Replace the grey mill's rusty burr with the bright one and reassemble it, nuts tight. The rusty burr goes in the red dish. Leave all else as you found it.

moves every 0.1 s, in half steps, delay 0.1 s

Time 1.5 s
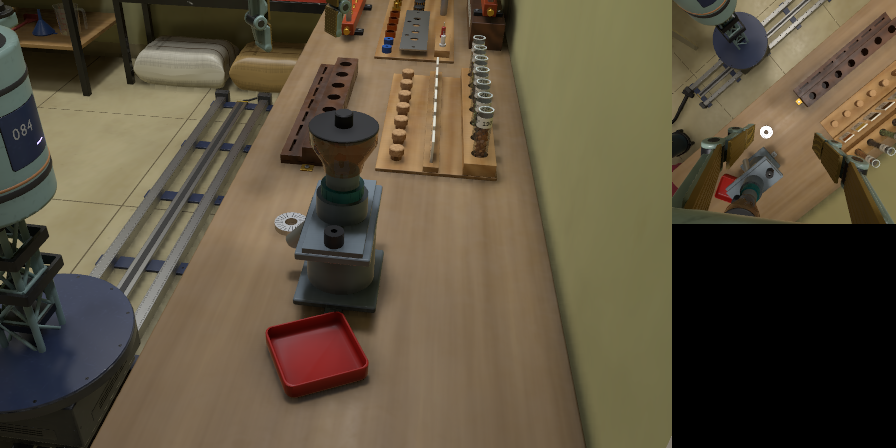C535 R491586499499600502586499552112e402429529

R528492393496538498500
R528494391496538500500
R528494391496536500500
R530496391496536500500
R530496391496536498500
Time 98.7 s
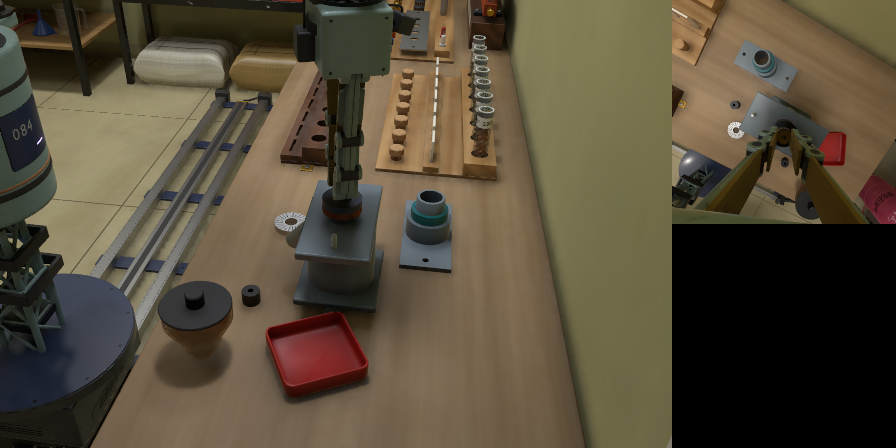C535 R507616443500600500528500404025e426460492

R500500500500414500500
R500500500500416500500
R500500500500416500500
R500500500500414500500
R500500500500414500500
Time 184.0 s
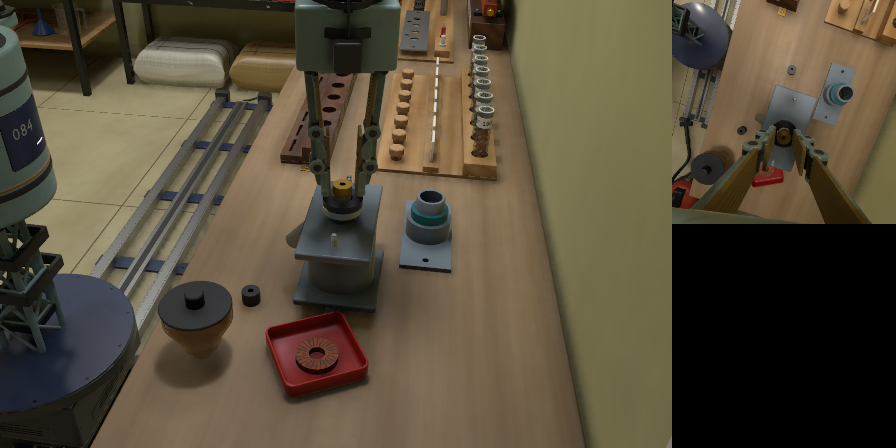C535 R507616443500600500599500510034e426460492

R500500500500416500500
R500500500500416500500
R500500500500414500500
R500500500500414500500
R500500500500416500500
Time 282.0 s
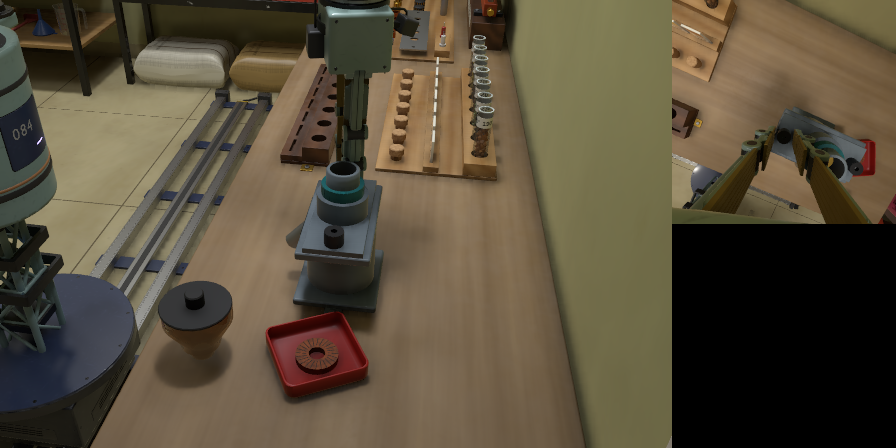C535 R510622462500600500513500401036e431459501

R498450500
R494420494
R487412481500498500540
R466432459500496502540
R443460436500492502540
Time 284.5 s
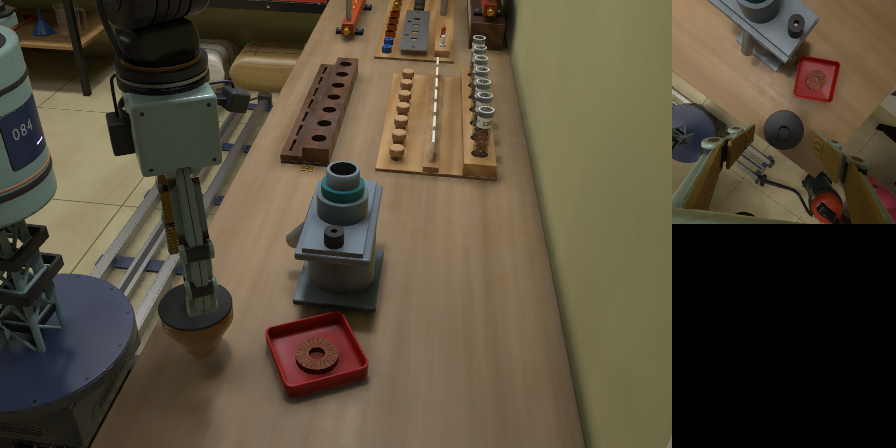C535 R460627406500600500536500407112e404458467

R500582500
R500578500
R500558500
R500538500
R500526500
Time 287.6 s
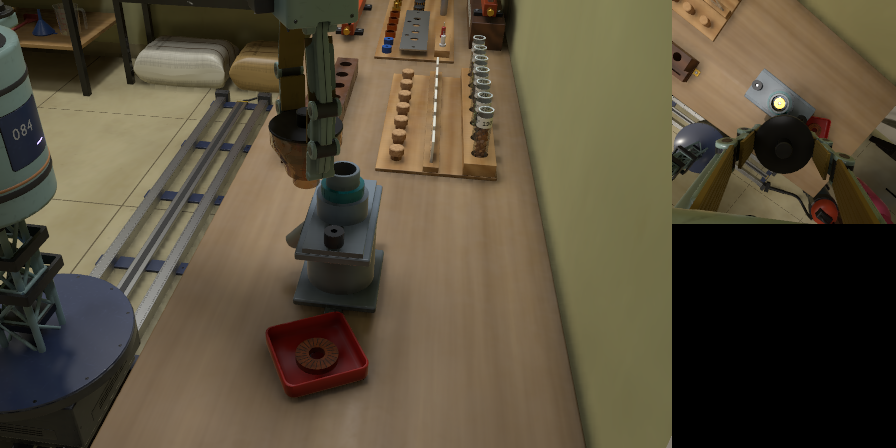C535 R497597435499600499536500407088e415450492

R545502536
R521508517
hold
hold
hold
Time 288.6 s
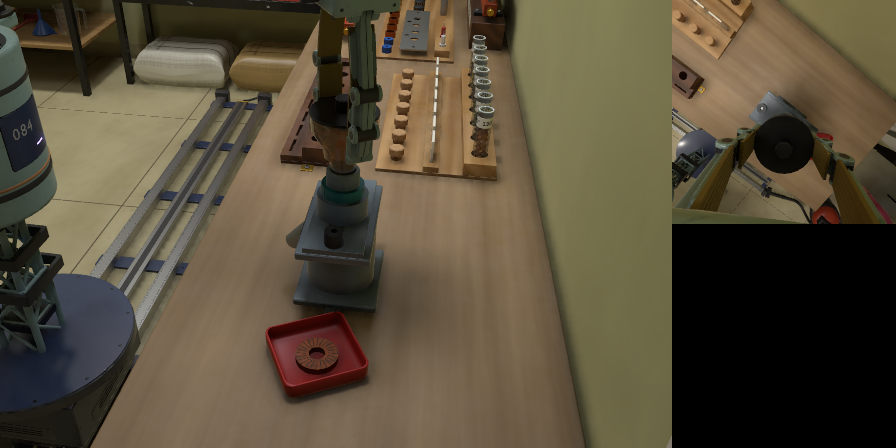C535 R507599443500600500536500407088e421453495

hold
hold
hold
R500506500
R500514500
R500520500
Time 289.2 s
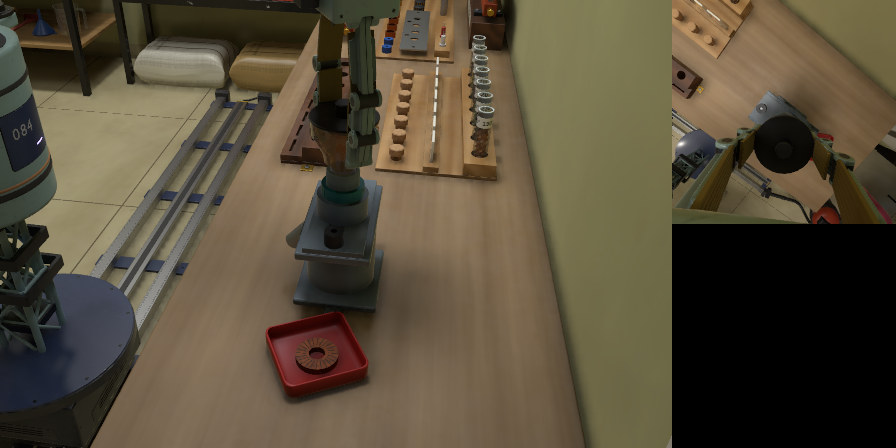C535 R507600443500600500536500407088e421453495

R500516500
R500508500
hold
hold
R500502502500500500520
hold
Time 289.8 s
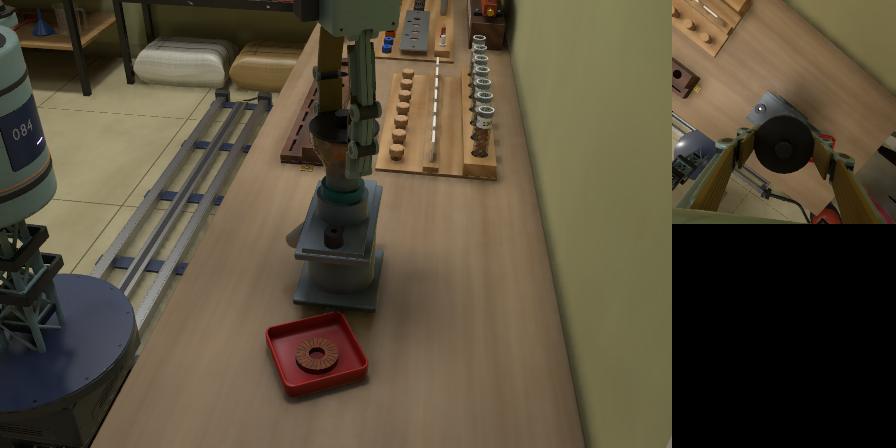C535 R507603443500600500536500407088e422455494

hold
hold
hold
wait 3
R500482498
R500462498500500500540
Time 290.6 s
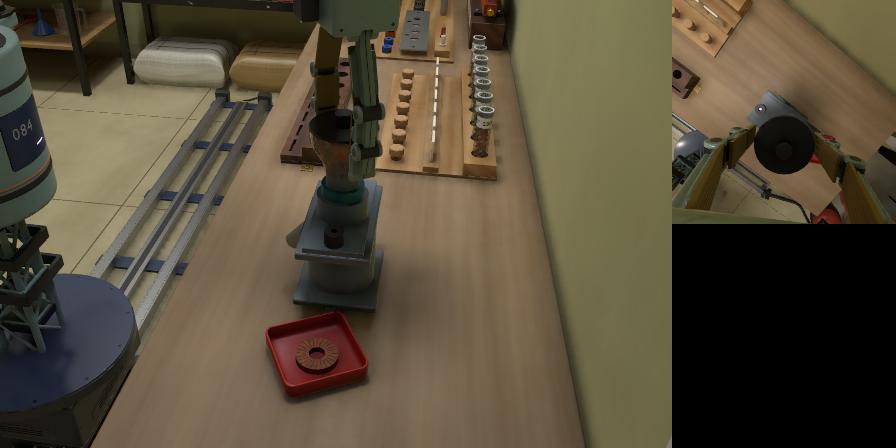C535 R507604443500600500536500407108e422455495

R500434500500500500540
R500420502500500500540
R500412500500500500540
R500416500500500500540
R500436500502500502530
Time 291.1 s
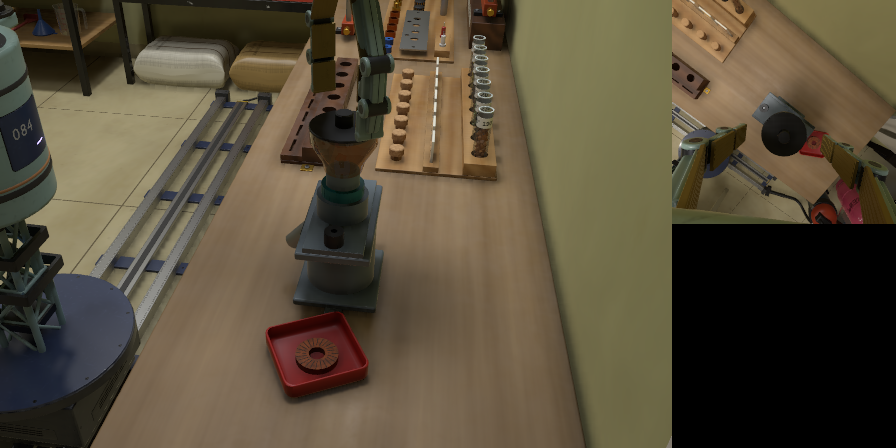C535 R507587443501600499536499407146e417448498

R500456500
R500480498
R500494500
hold
hold
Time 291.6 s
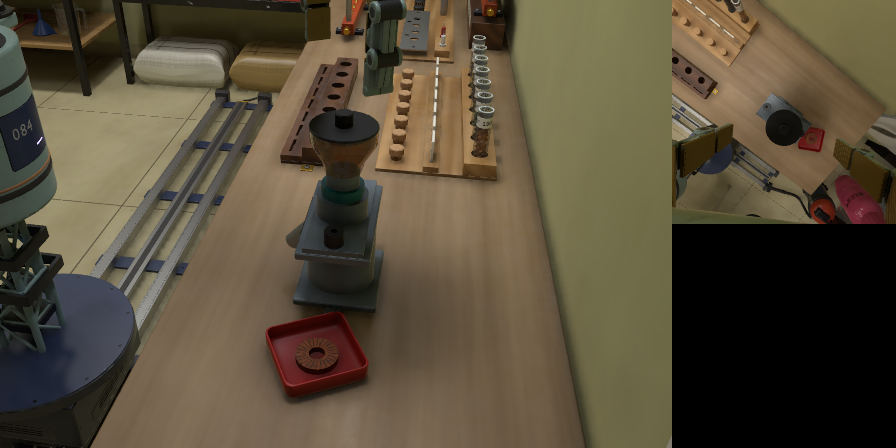C535 R507577443500600500536500407176e414446499

hold
hold
hold
hold
hold
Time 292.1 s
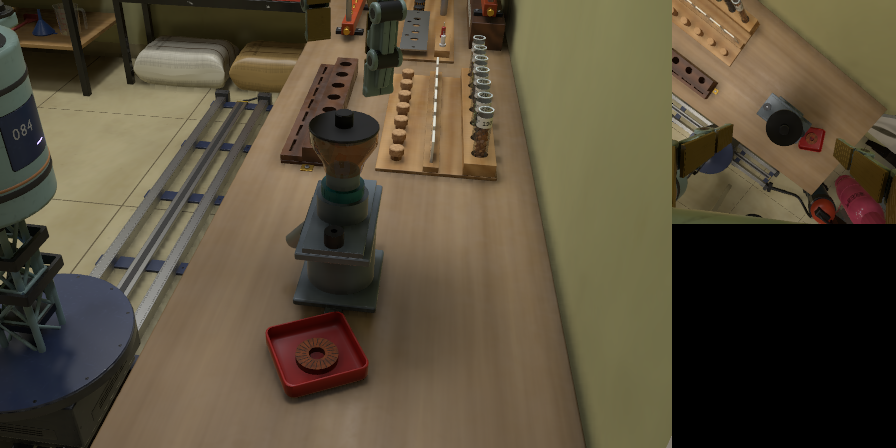C535 R507577443500600500536500407176e414446499

hold
hold
hold
hold
hold
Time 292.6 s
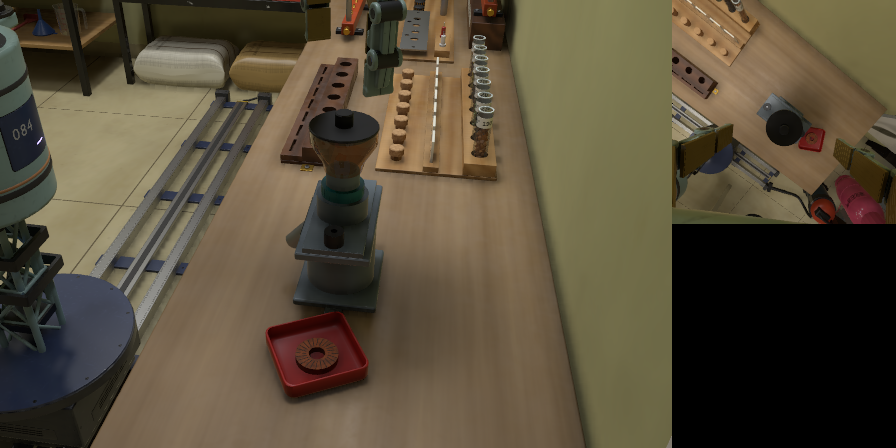C535 R507577443500600500536500407176e414446499

done
